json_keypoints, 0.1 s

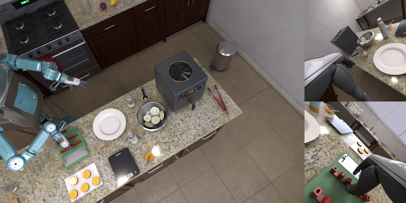R 405 -348 63, -1 0 -100, 43 -90 0, 22, tips 15 20 125, 15 70 126, 6 44 75. L 562 -15 299, 0 0 -100, -100 0 0, 96, tips 15 12 123, 21 -106 124, 4 -106 125. Base. Camera 1086 -737 1418, -2 43 -90, 99 -12 -8
{"right": {"points": [405.4, -347.9, 183.2, 395.7, -329.0, 63.3, 413.7, -367.0, 63.2], "thumb": [15.3, 19.7, 124.8], "index": [15.4, 69.9, 125.7], "middle": [6.1, 43.6, 74.6]}, "left": {"points": [561.7, -14.9, 418.7, 503.7, -15.0, 298.6, 619.7, -14.8, 298.7], "thumb": [15.2, 12.0, 123.1], "index": [21.2, -105.7, 124.2], "middle": [4.1, -106.2, 125.3]}, "base": [0.0, 0.0, 0.000]}

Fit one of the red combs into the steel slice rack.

{"right": {"points": [405.4, -347.6, 182.4, 398.9, -335.0, 62.4, 410.9, -360.3, 62.4], "thumb": [15.8, 26.2, 123.3], "index": [16.3, 61.5, 123.7], "middle": [6.0, 43.1, 73.8]}, "left": {"points": [561.6, -15.0, 418.7, 503.7, -15.0, 298.7, 619.7, -14.9, 298.7]}, "base": [0.1, 0.0, 0.000]}
